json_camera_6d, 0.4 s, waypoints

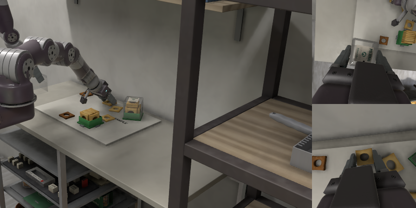R -225 -18 2018, 37 49 79, 80 27 -54, 51. L -528 -119 1835, 27 71 65, 72 29 -63, 76. Base. Camera 796, 5 -92 -38
{"right": {"position": [-0.225, -0.018, 2.018], "rotation": [0.475, -0.831, 0.290, 0.799, 0.270, -0.537], "gripper": 0.051}, "left": {"position": [-0.528, -0.119, 1.835], "rotation": [0.638, -0.636, 0.434, 0.720, 0.294, -0.629], "gripper": 0.076}, "base": [0.000, 0.000, 0.000]}

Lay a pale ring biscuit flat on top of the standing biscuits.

{"right": {"position": [-0.225, -0.034, 2.009], "rotation": [0.475, -0.831, 0.290, 0.799, 0.269, -0.537], "gripper": 0.049}, "left": {"position": [-0.528, -0.119, 1.835], "rotation": [0.638, -0.636, 0.434, 0.720, 0.294, -0.629], "gripper": 0.073}, "base": [0.000, 0.000, 0.000]}
